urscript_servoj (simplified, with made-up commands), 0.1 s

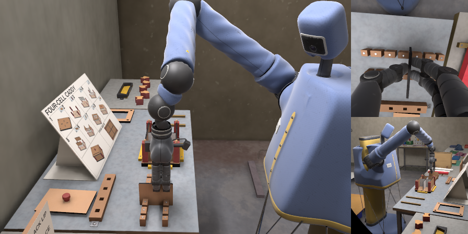R joints 126 -2 -105 110 -62 28 106, 543 235 84, 0 1 -100, -14 99 1, 0, tips 0 -12 176, 15 11 177, -15 10 178. Torso joints 458. Base. Camera 392 976 671, 13 -90 -42, -99 -15 1
servoj([2.2067, -0.0272, -1.8325, 1.9112, -1.0764, 0.4968, 1.8432])
rq_move(255)
set_thumb([0.000, -0.012, 0.176])
set_index([0.015, 0.011, 0.177])
set_middle([-0.015, 0.010, 0.178])
set_torso([0.458])
set_base([0.000, 0.000, 0.0000])

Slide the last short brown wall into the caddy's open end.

servoj([2.2121, -0.0247, -1.8279, 1.9108, -1.0801, 0.5040, 1.8421])
set_thumb([0.000, 0.013, 0.162])
set_index([0.015, -0.008, 0.169])
set_middle([-0.015, -0.009, 0.168])
set_base([0.000, 0.000, -0.0001])
